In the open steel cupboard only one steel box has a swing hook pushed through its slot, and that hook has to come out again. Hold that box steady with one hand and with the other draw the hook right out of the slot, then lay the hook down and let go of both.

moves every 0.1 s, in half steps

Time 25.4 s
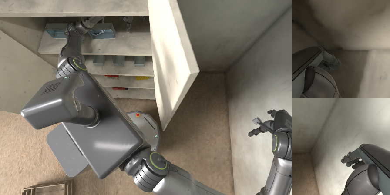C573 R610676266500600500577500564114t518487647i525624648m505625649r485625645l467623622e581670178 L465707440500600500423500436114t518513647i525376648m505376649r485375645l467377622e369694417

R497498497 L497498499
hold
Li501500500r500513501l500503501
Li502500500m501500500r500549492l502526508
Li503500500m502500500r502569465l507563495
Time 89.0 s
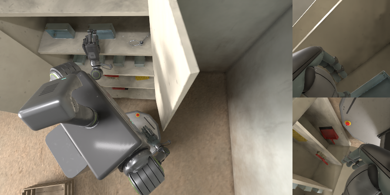C573 R472835275449461577466591524114t518488647i525624648m504625649r485625645l467622623e477755209 L401695413496501600497600499030t518469648i528421649m507421649r488452579l475454571e330731311

L441446449532468504500
L444444450534466503500
L449448448534468503500
L458456448531472502500
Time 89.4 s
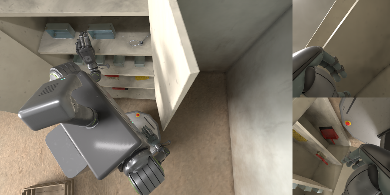C573 R472835275449461577466591524114t518488647i525624648m504625649r485625645l467622623e478755209 L391686405479484596494599515030t518469648i528421649m507421649r488452579l475454571e330730308

L469466454525478502500
L480474465519484503500
L488484477512490502500
L494492487507496501500
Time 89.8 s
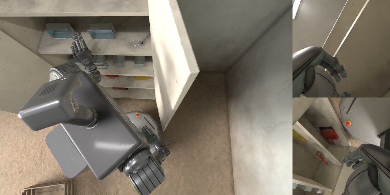C573 R472835275449461577466591524114t518488647i525624648m504625649r485625645l467622623e478755209 L386681398470473591490596526030t518469648i528421649m507421649r488452579l475454571e330730306

L498496494504498500500
hold
hold
hold
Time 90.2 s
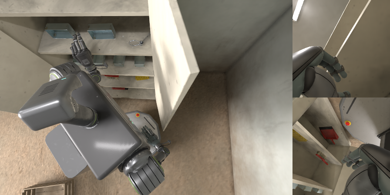C573 R472835275449461577466591524114t518488647i525624648m504625649r485625645l467622623e478755209 L385681397469471591490596527030t518469648i528421649m507421649r488452579l475454571e329729306

hold
hold
L503500501
hold
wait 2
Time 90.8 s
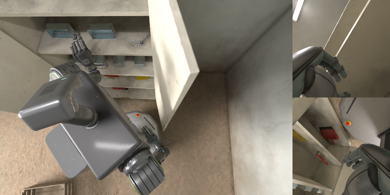C573 R472835275449461577466591524114t518488647i525624648m504625649r485625645l467622623e477755209 L386681398469471591490596527030t518469648i528421649m507421649r488452579l475454571e330730306

hold
hold
hold
hold
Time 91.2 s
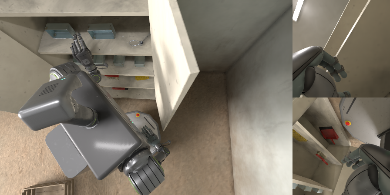C573 R472835275449461577466591524114t518488647i525624648m504625649r485625645l467622623e477755209 L386681398469471591490596527030t518469648i528421649m507421649r488452579l475454571e330730306

hold
hold
hold
hold
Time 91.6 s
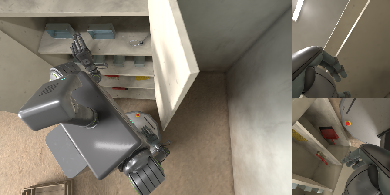C573 R472835275449461577466591524114t518488647i525624648m504625649r485625645l467622623e477755209 L386681398469471591490596527030t518469648i528421649m507421649r488452579l475454571e330730306

done
